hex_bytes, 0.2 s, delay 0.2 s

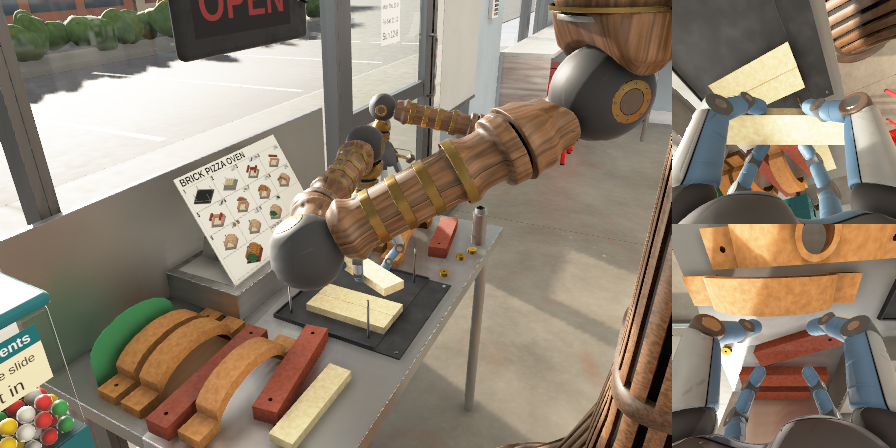R 101 654 1590, -9 99 5, -96 -7 -25, 92, tips 0 -56 179, 56 0 179, 0 56 179, -56 0 179. L 39 611 1050, -3 100 -4, 98 3 -19, 76, tips 0 48 178, 47 1 178, -1 -47 177, -47 -1 178. Base. Camera 787, -2 43 90, 100 4 0

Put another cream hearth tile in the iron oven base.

800800800800800800879800800800800800800800800800800800800A0B85B8927FF7E3648AFC8008008007F77F37F78108018007F380F800800800800
